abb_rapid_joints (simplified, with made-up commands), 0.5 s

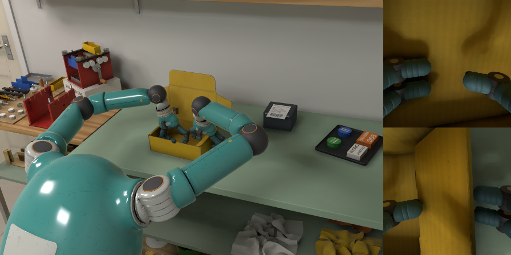R joints 127 64 -84 102 -94 68 -20, 608 -93 37, 39 17 -90, 3 -98 -17, 47, tips 0 -32 129, 12 31 131, -12 32 131. L joints 116 50 -68 87 -87 81 -23, 588 30 9, 12 -25 -96, 5 -97 25, 29, tips 0 24 129, 12 -23 131, -12 -23 130. Torso joints 328. Base. Camera -651 -838 942, 73 47 -49, 51 -86 -7
T_ROB_R: MoveAbsJ [127.0,63.5,-83.7,101.9,-94.4,68.2,-20.1], v10, fine, tool0;
T_ROB_R: g_MoveTo 46.7;
T_ROB_R: Set_thumb [0.0,-32.0,129.2];
T_ROB_R: Set_index [11.5,31.3,130.9];
T_ROB_R: Set_middle [-11.5,32.2,131.0];
T_ROB_L: MoveAbsJ [116.1,50.0,-68.0,87.2,-86.9,80.9,-22.9], v10, fine, tool0;
T_ROB_L: g_MoveTo 29.0;
T_ROB_L: Set_thumb [0.0,23.6,129.1];
T_ROB_L: Set_index [11.5,-22.5,130.6];
T_ROB_L: Set_middle [-11.5,-22.6,130.2];
Set_torso [328.5];
Set_base [0.0,0.0,0.0];

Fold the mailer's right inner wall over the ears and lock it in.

T_ROB_R: MoveAbsJ [124.8,65.2,-83.9,105.1,-99.4,63.5,-16.3], v30, fine, tool0;
T_ROB_R: g_MoveTo 44.4;
T_ROB_R: Set_thumb [0.0,-29.5,129.0];
T_ROB_R: Set_index [11.5,29.7,130.3];
T_ROB_R: Set_middle [-11.5,30.4,130.0];
T_ROB_L: MoveAbsJ [114.5,50.2,-68.4,87.9,-87.7,79.0,-22.9], v20, fine, tool0;
T_ROB_L: g_MoveTo 38.5;
T_ROB_L: Set_thumb [0.0,23.6,128.8];
T_ROB_L: Set_index [11.5,-23.1,130.8];
T_ROB_L: Set_middle [-11.5,-40.6,139.1];
